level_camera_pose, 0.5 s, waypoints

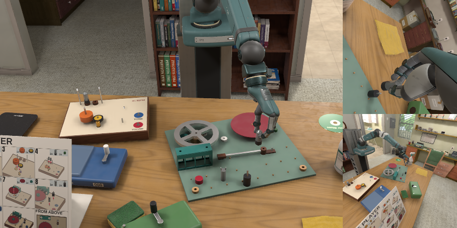R 220 740 949, -24 96 -13, 47 0 -88, 11, tips 15 33 125, 24 57 126, 7 60 126. Base. Camera 924, -4 57 82, 100 6 0
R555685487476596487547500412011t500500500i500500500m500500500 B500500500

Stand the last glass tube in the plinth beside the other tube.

R555685487476596487547500412000t501510498i499496499m500494498 B472504340
